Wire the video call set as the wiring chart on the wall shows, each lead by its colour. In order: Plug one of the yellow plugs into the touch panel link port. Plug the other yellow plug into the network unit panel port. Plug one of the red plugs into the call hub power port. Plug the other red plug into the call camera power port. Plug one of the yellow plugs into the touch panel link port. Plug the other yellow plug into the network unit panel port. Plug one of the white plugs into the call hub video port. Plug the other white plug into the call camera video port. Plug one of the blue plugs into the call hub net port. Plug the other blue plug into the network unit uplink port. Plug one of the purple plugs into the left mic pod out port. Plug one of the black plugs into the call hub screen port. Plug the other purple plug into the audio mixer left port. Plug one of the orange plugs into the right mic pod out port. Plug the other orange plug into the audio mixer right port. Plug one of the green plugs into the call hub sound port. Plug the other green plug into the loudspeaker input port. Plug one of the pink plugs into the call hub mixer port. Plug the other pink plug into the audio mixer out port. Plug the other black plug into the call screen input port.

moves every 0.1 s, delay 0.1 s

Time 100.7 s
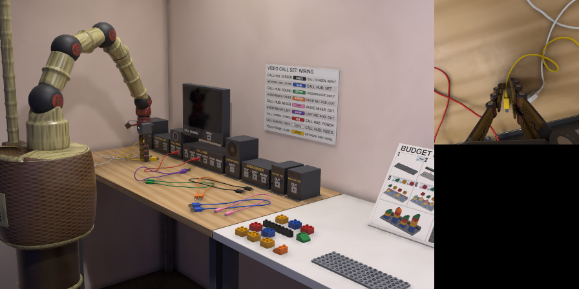C511 R411647895502600500459500591013e378497834

hold
hold
hold
hold
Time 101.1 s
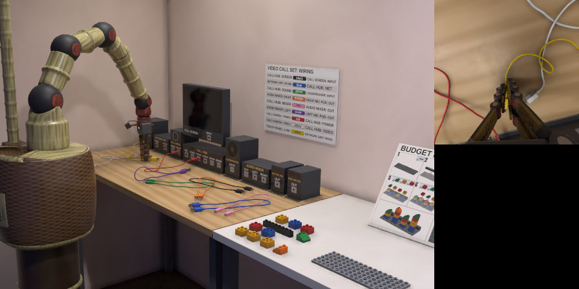C511 R411646895502600501460500592002e378497834

R499497499499500500500
R497488497495498498500
R496478495491496496500
R494473493484495492500
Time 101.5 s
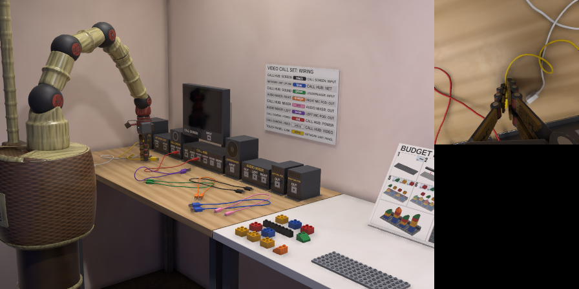C511 R411645895502600498459503591002e377497834

R492477492478495490500
R493490494474495487500
R494503496472496485500
R494511496471496483500
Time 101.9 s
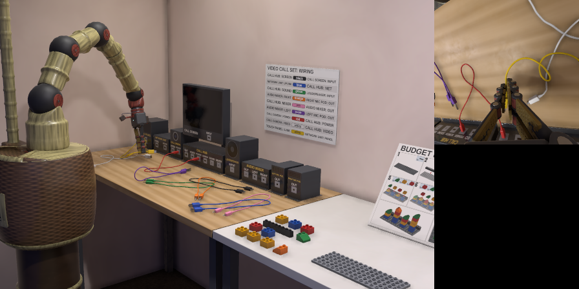C511 R408636892517594470455534582002e369499841

R494511495472496483500
R494510494475496484500
R495509494479496486500
R497510494485497491500
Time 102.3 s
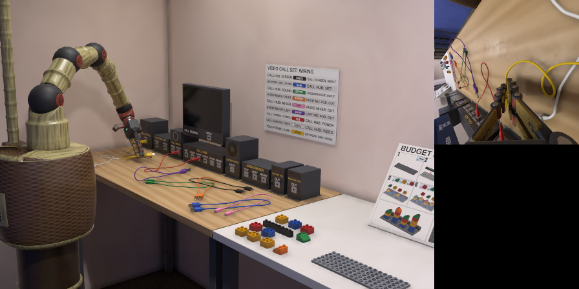C511 R406641891540568439464573558002e361522858

R498510495491499495500
R500505497
hold
hold
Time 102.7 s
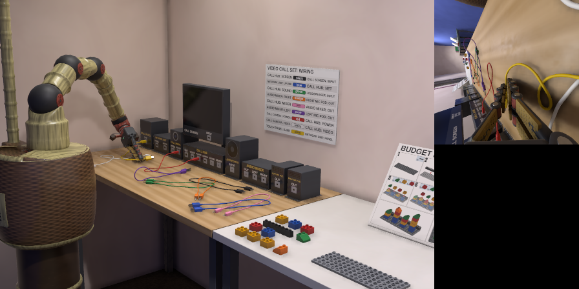C511 R405646890547554430470584545002e358535863

Re500505507
R499499499500500499500
hold
hold
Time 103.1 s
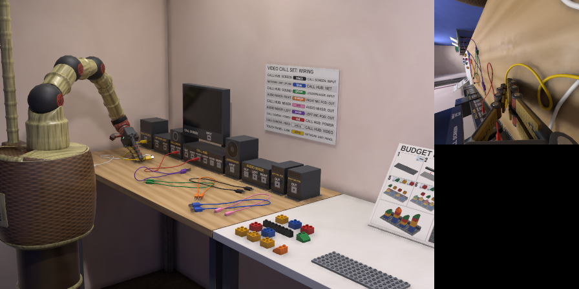C511 R405645890547554431471584545002e358535863

hold
R500497498500500500512
R500495500
R496491506
R493488511502500501516
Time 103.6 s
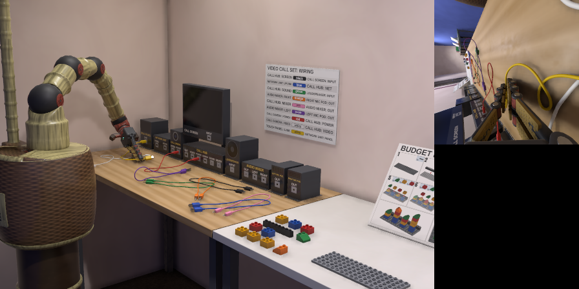C511 R405645890548554430471584545002e358535863

R495487510509500505500
R501485505516500510517
R507482500523500515500
R510483498527500518509
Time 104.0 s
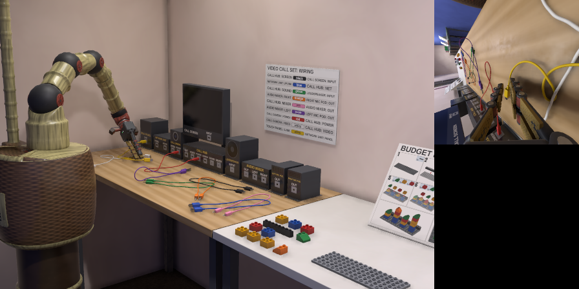C511 R404640895543565438465576555019e359524860

R512483498530500519500
R512484498530500520507
R512485497529500519500
R512488496527500517500
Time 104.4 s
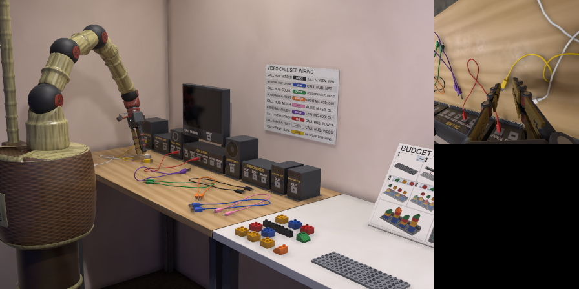C511 R408634894520594472448535578032e368497841

R512497492519500512500
R512506489510500506500
R506508491504500503500
R502502496
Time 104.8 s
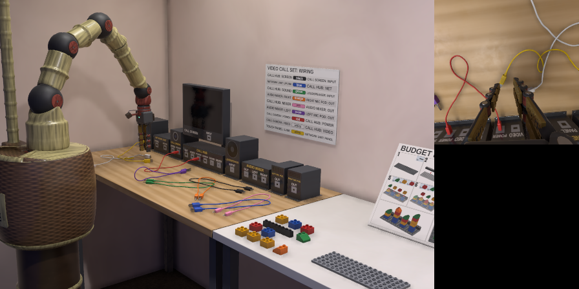C511 R413634891503600500445501583033e376488828

hold
hold
hold
R500499497500510500500
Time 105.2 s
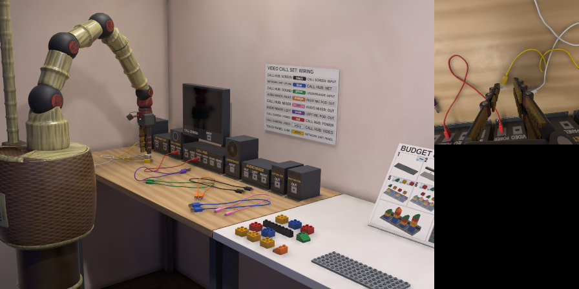C511 R414634890502600501445500583033e377488827

R500500496500521500496
R501500495500526500500
R501499495500528500495
R500499495500523500500
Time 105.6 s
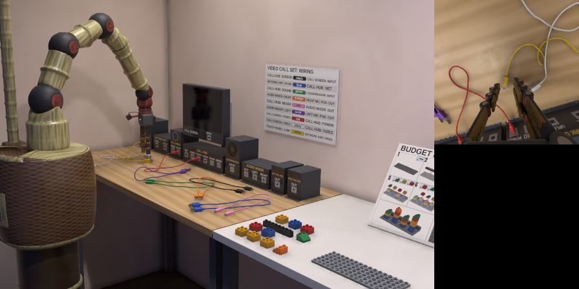C511 R414635889502600501468500595033e377488827

R500499496500515500500
R500500497500508500500
R500500499
R500500499
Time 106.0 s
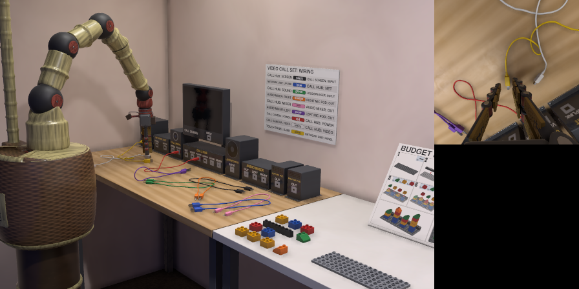C511 R414635888502600500493500600028e378488827

hold
hold
hold
R496509499501496500496
R492519500501493501500
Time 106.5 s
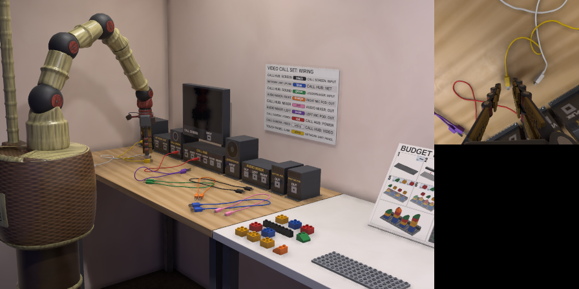C511 R414636888502600500493500600028e378488827

R493522499500494501500
R498515500
R500508499501499500473
hold
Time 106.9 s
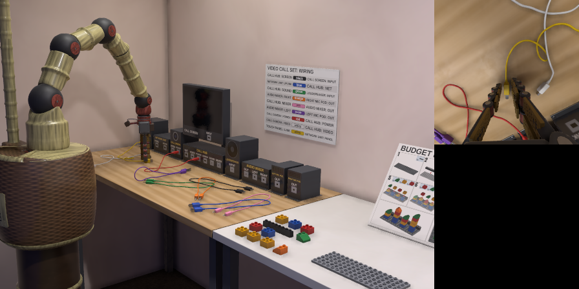C511 R412645889501600500486500599024e379493831

hold
hold
hold
hold
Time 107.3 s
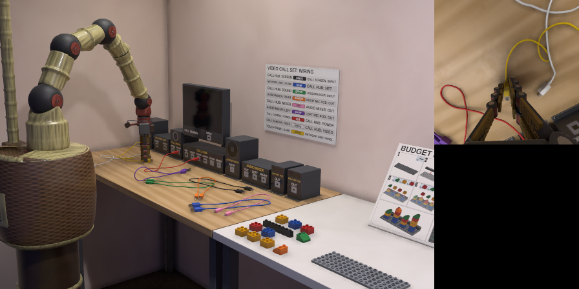C511 R412645889501600501485499599013e379494831

hold
R500496498499500500500
R499488497494500499500
R498479496489500498500
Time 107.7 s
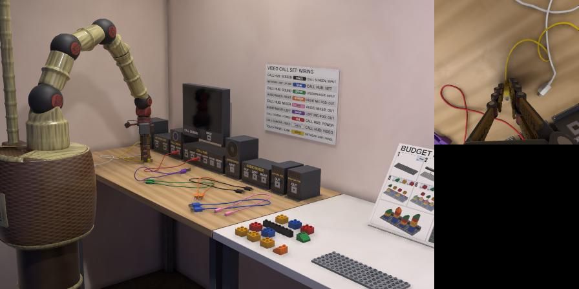C511 R412645889501600500485500599013e379493831

R497476496482500497500
R496480496475500497500
R497492498471500496500
R498504498469500496500
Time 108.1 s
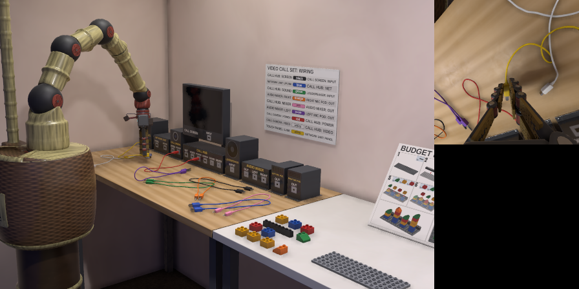C511 R411636887505597476485525596013e375495837

R498510497468500496500
R498510497469500495500
R497510496472500495500
R497509495476500496500
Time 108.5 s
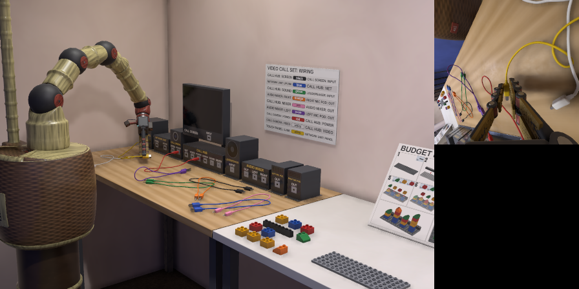C511 R411640888510576435489566575013e374521855

R498509495483500497500
R498509496490499499500
R499506497495499500500
hold
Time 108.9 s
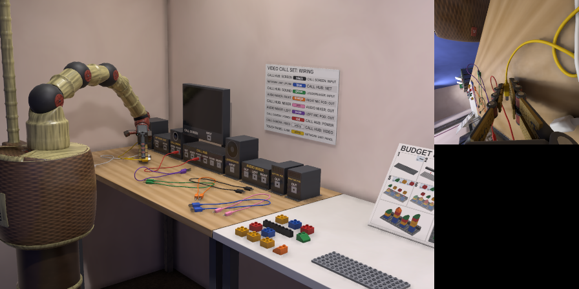C511 R410644887513556418492583555013e373543862

hold
hold
hold
R500497498500500500510
R500495499500500500509
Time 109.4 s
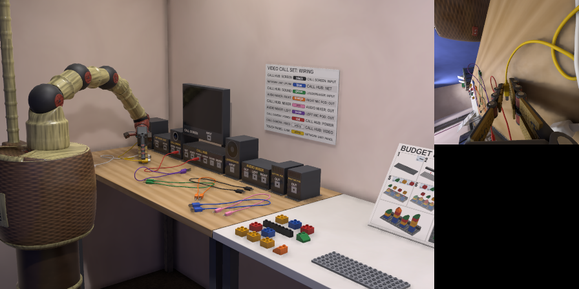C511 R410645887514554417492584554013e373545863

R499492506
R498489512502500500511
R498487510510500501500
R498484504519500502507
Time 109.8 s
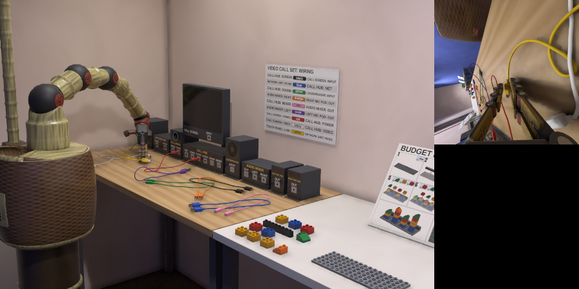C511 R409643890514555418492583554020e373545863

R499483498526500503500
R500484494530500504509
R500484493532501505500
R500485493532501505500
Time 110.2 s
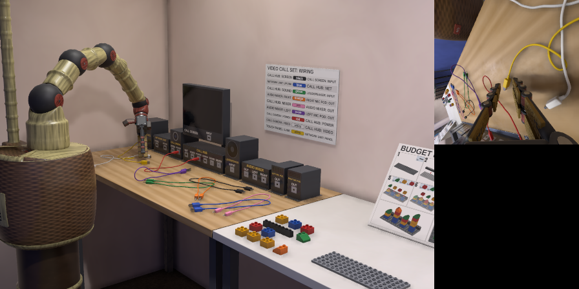C511 R409637890511581442488559580031e373515853

R500487492532500505500
R500488492532500505500
R501493489526500503500
R503503485516501502503
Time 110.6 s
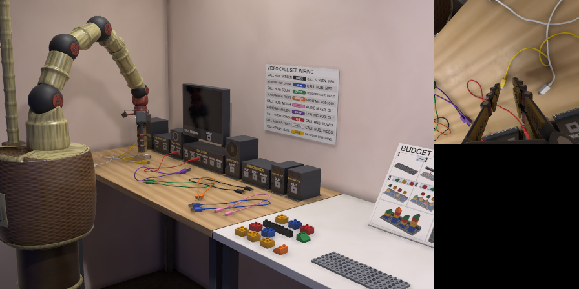C511 R409632887503599486485515598031e374488830

R502508487507501501500
R501505494
R500499498
hold
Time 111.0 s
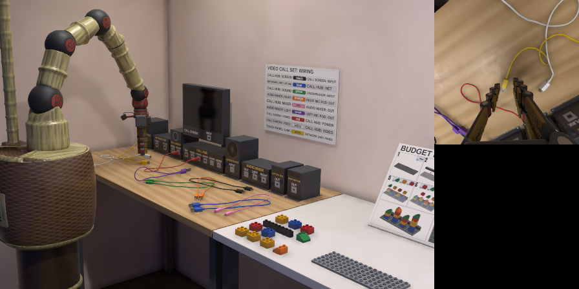C511 R410635882502600501486499599034e375484823

hold
hold
hold
hold
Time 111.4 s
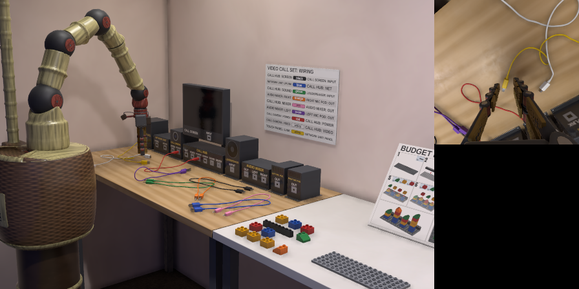C511 R410634882502600501486500599034e375484823

R501499499500506500497
R502500498500514501495
R503500498500518501500
R504500498500518500500
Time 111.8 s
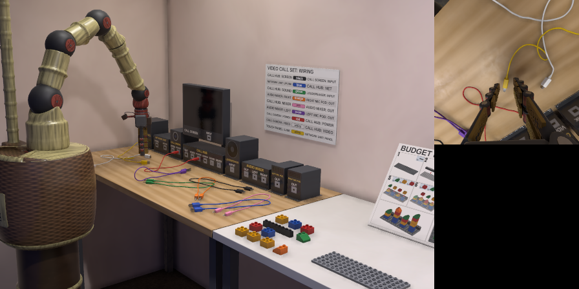C511 R410635882501600500500500600034e375485823

R503500498500515500500
R502500498500510500497
R501499498500505500500
R500500498
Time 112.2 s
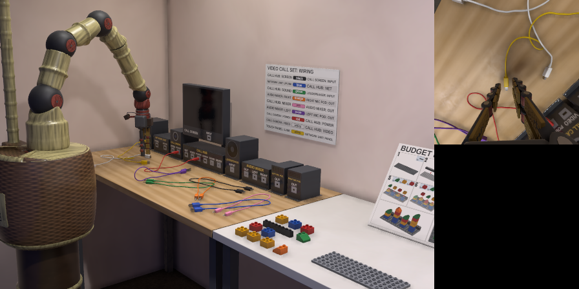C511 R412636882501600499519500598028e376486824

hold
hold
hold
R497509499501500499496
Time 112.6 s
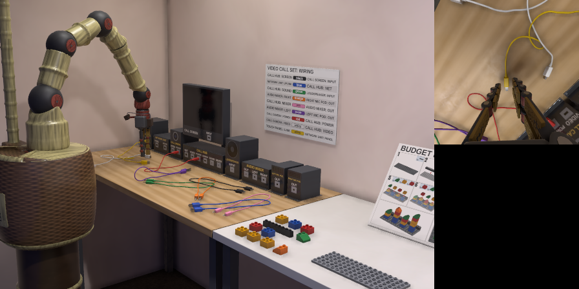C511 R411636882501600499520501598028e377486824

R494520499501499499500
R494522499
R498515500
R500507498500500500475
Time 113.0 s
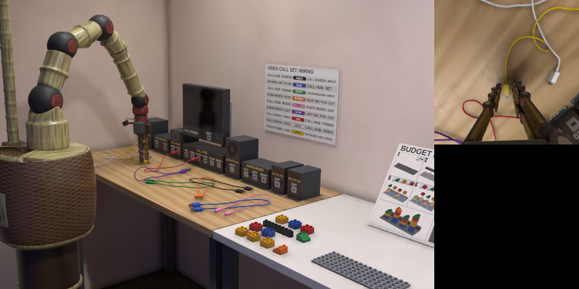C511 R410644882502600500519500598024e377490827

hold
hold
hold
hold
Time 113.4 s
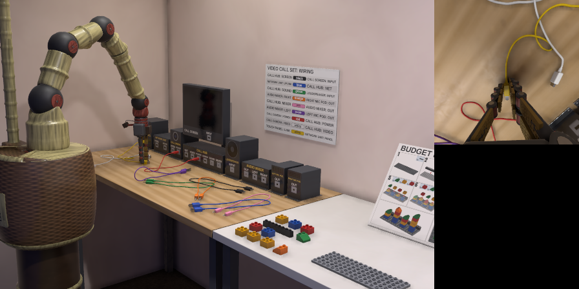C511 R410645881502600500519500598013e378491828

hold
hold
R499496499501499499500
R498488499506497499500
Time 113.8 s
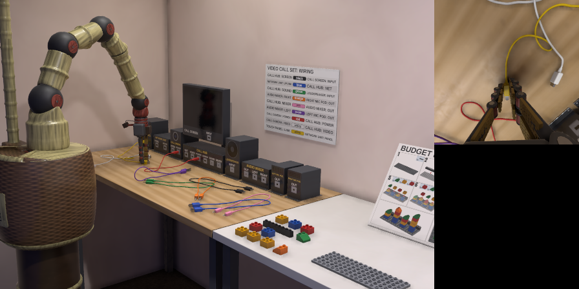C511 R410645882502600500519500598013e378491828

R496480499511495498500
R496478498514494498500
R495482498516494498500
R497485499517495499500
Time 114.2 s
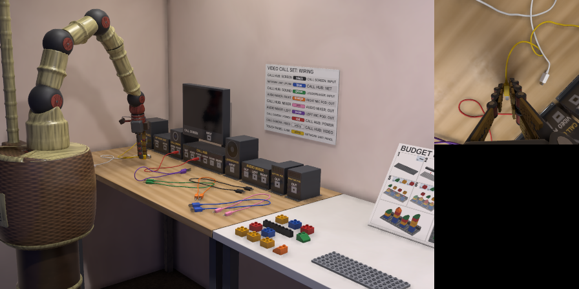C511 R408638882504598517511483598013e375484820

R499493497516496499500
R500500497515496499500
R499503496515497499500
R498503497516497499500
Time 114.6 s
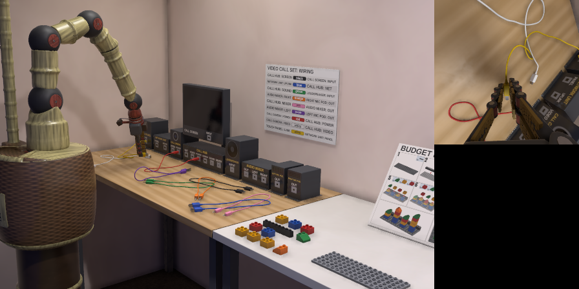C511 R407637881504592540505460592013e371486806

R497504497517497499500
R496505498517497500500e491531475
R497506498518496500500e505518493
R499507499519496500500e516515500
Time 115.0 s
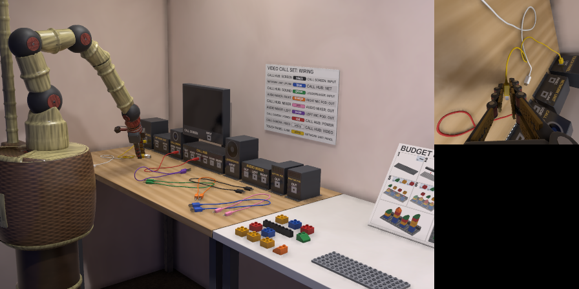C511 R406639881502580561501439580013e363501790

R499508499522496500500e523520504
R499507498522497500500e527523508
R499508498517498500500e525523510
R500507499510499500500
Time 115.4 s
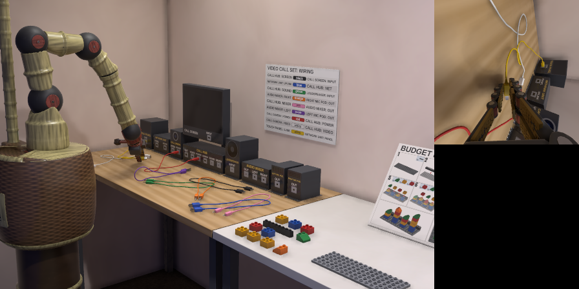C511 R406643880498559581497419559013e372508791

R499504499
hold
hold
hold
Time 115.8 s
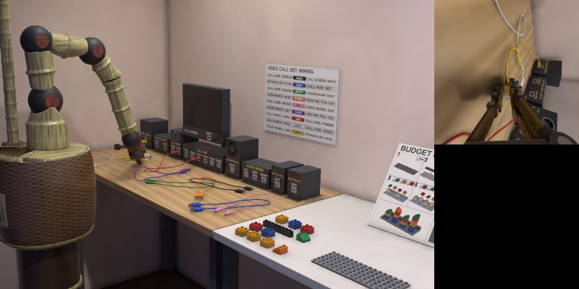C511 R406645880498554584497416554013e375512793

R500497500500500500510e504499503
R500495498500500500509
R501492491
R500490484499500500511
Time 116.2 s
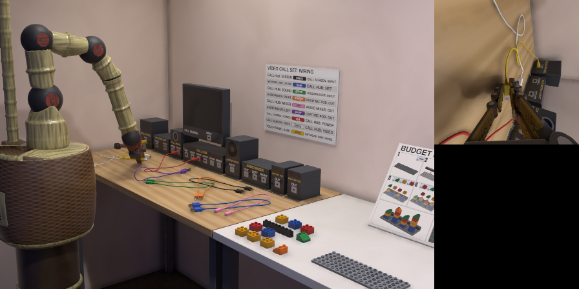C511 R406644880498554584497416554013e376511793

R500486488491499500500
R499486494481499500509
R499486501475500499500
R498487504472500499500
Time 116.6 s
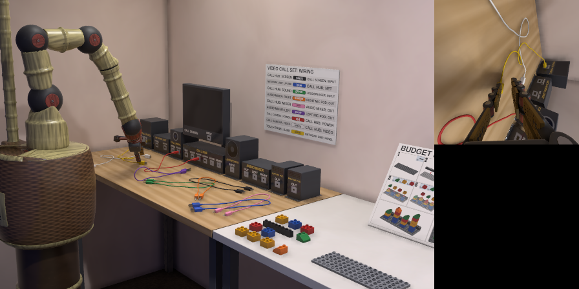C511 R406639876497569573496427568026e373501791

R499488505475500499503
R501492504482500499500
R500494502487500499500
R499494501488500499500
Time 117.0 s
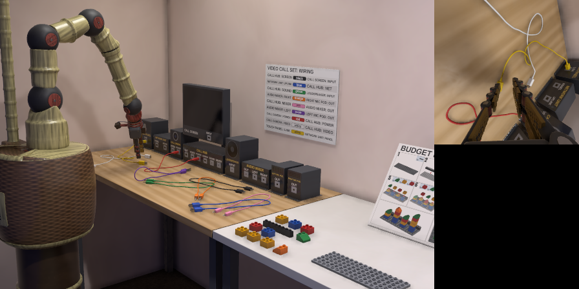C511 R405635878499588547495453588030e373485802

R499494501489500499500
R499495502489500500500
R499496503489500500503
R499497503489500500500
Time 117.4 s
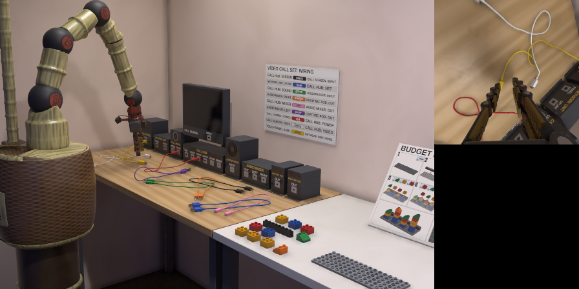C511 R405633879500595532494468595030e377476814

R498497502490500500500e499501517
R498496501490500500500
R499495500489500499500
R501495502489501499500
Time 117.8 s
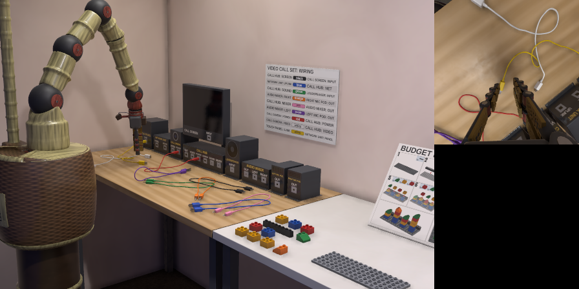C511 R404632880501599516494484598033e376474822

R500498503490501499500
R500503508492500499500
R499508512494500500500
R499507508496500500500
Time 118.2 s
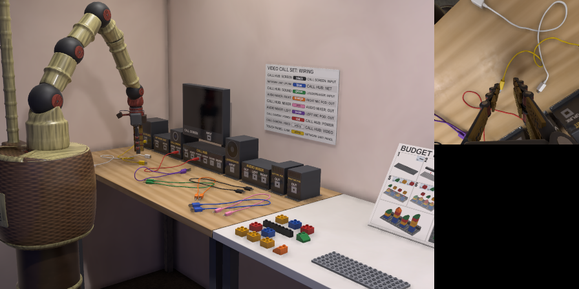C511 R405633883502600502494498600033e375477827

hold
R500497498501500500500
hold
R500498499
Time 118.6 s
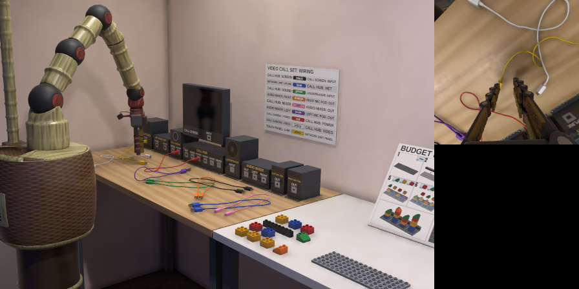C511 R404634885502600500495500600033e375479830

hold
hold
R500499500
hold
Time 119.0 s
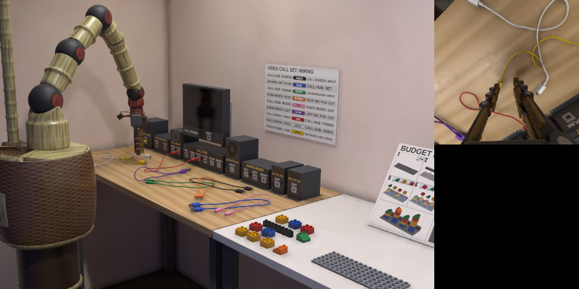C511 R405635885502600500495500600033e375480830

hold
hold
R503499495500507500500
R505499490500515500496
R507499487500519500500
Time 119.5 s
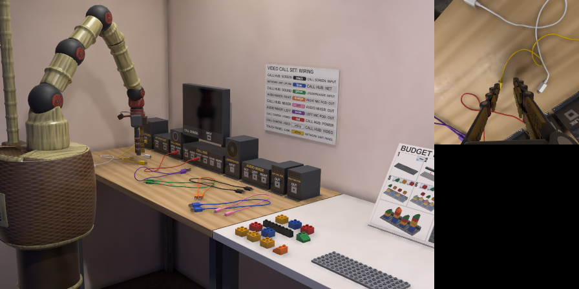C511 R405635884502600500502500600033e375480830

R508499488500519500495
R506500490500516501500
R503500493500511501500
R502500496500506500500
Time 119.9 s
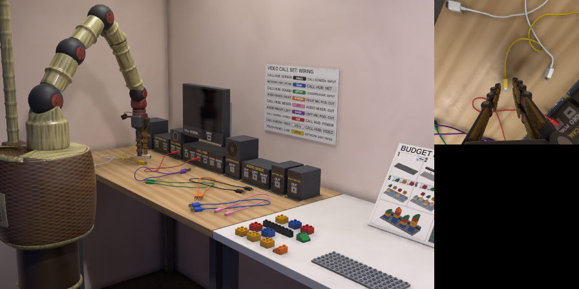C511 R408635880501600499527500596028e378479828

hold
R500499498
hold
hold
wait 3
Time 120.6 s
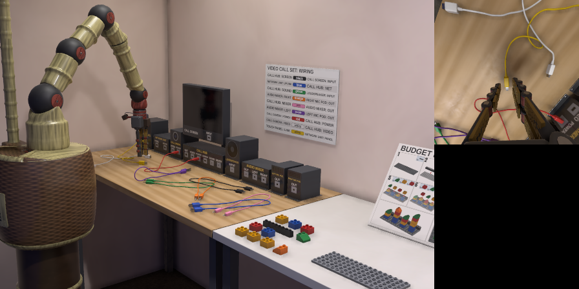C511 R409636879502600499531500595028e378479828

hold
R500498498
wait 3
R497510499500498500496
R494521500501497500500
R495523500501498500500
R499516500
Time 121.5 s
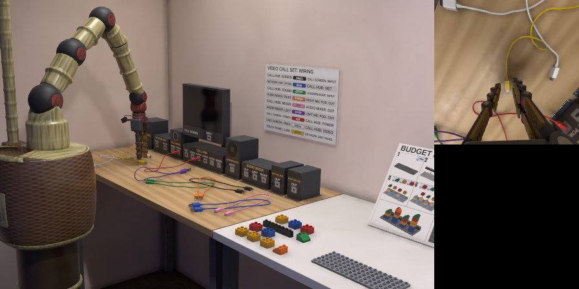C511 R407641879501600499528500596028e379482831

R500507498500499500500
R500500498500499500475
hold
hold
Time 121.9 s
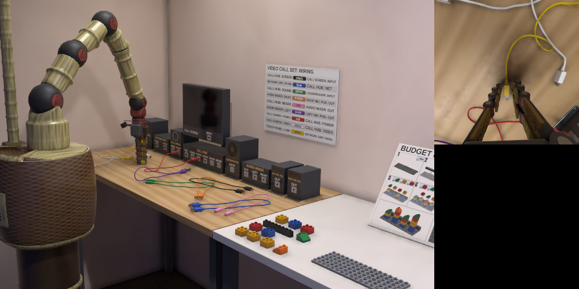C511 R407645880502600499527500596021e380485833

hold
hold
hold
R500496499
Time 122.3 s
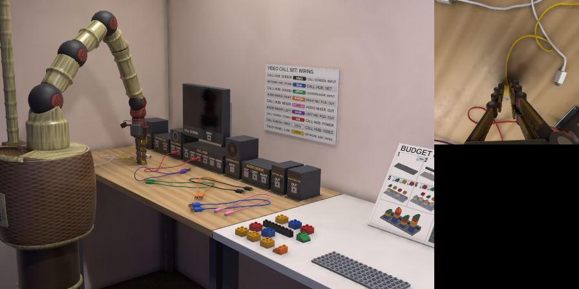C511 R407645880502600499527500596013e380485833

R500482499
R499466499500502500500
R496452499500507500500
R492446498500513500500
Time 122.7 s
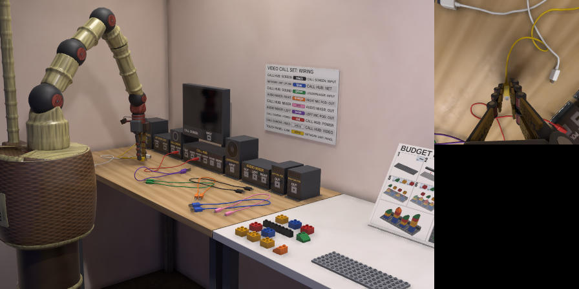C511 R407638880502600500528500596013e378481830

R489443499500518500500
R487441500500520501500
R486441500499521501500
R487441500499522501500
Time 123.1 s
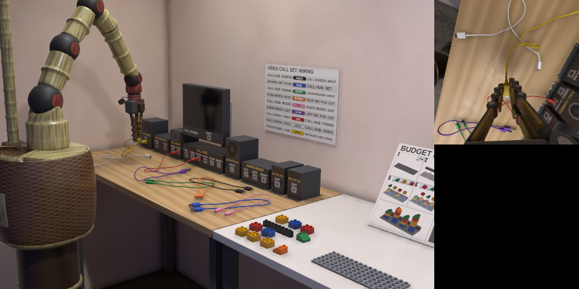C511 R403614880502600500550499586013e368467817

R486441500500523501500
R485445497500525501500
R481467487500529501500
R477495478500532501500
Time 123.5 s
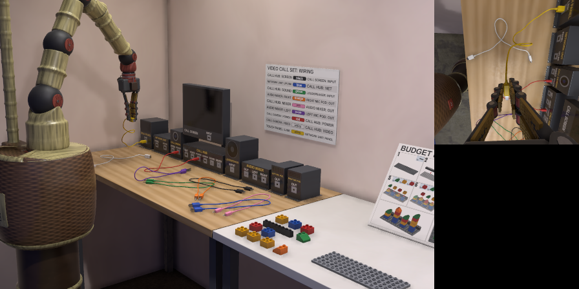C511 R397590879502600500577499564013e359457804

R476522472499531501500
R478537470499528502500
R480544469500525503500
R483544469500522506500
